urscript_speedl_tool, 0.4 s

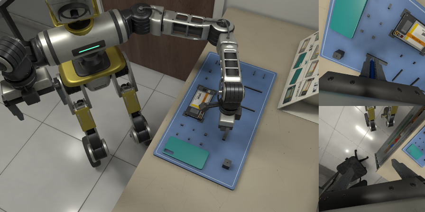R -347 677 450, 0 100 0, 92 0 40, 110. L 195 971 547, 0 100 0, 20 0 98, 12. Base. Camera 1059, -3 83 55, 100 4 0

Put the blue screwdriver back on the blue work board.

speedl(in_tool([0.000, 0.000, 0.000, 0.00, 0.00, 0.00]), a=5) # right
rq_move(0) # right
speedl(in_tool([-0.046, -0.204, 0.001, -0.02, 0.01, -0.88]), a=5) # left
rq_move(241) # left
set_base([0.000, 0.000, 0.000])
